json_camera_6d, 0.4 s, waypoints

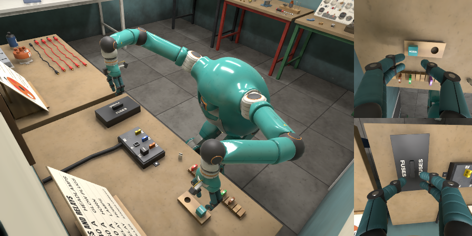R -307 -139 1193, -1 80 60, 70 44 -56, 27, tips 0 -23 146, 12 22 147, -12 22 147. L 95 279 819, -3 78 62, -67 -48 57, 33, tips 0 25 146, 12 -25 146, -12 -24 147. Base. Camera 1641, 6 -76 -65
{"right": {"position": [-0.307, -0.139, 1.193], "rotation": [0.715, -0.417, 0.562, 0.699, 0.438, -0.565], "gripper": 0.027, "thumb": [0.000, -0.023, 0.146], "index": [0.012, 0.022, 0.147], "middle": [-0.012, 0.022, 0.147]}, "left": {"position": [0.095, 0.279, 0.819], "rotation": [-0.743, 0.398, -0.537, -0.668, -0.476, 0.572], "gripper": 0.033, "thumb": [0.000, 0.025, 0.146], "index": [0.012, -0.025, 0.146], "middle": [-0.012, -0.024, 0.147]}, "base": [0.000, 0.000, 0.000]}

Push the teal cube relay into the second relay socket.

{"right": {"position": [-0.307, -0.139, 1.193], "rotation": [0.715, -0.417, 0.562, 0.700, 0.438, -0.565], "gripper": 0.027, "thumb": [0.000, -0.023, 0.146], "index": [0.012, 0.022, 0.147], "middle": [-0.012, 0.022, 0.147]}, "left": {"position": [0.087, 0.329, 0.853], "rotation": [-0.744, 0.398, -0.537, -0.668, -0.474, 0.574], "gripper": 0.033, "thumb": [0.000, 0.025, 0.145], "index": [0.012, -0.024, 0.146], "middle": [-0.012, -0.024, 0.147]}, "base": [0.000, 0.000, 0.000]}
